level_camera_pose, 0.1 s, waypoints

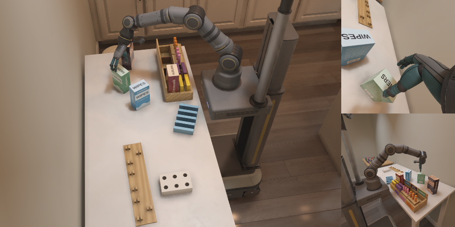R -242 1200 1338, -2 100 2, -61 0 -79, 74, tips 13 -4 105, 18 82 105, 3 82 105. Base. Camera 1373, 0 76 65, 100 -1 0
R439800584498600502439500421074t500500500i500500500m500500500 B500500500

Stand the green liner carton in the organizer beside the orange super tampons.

R438801587499600501432500427074 B500499500
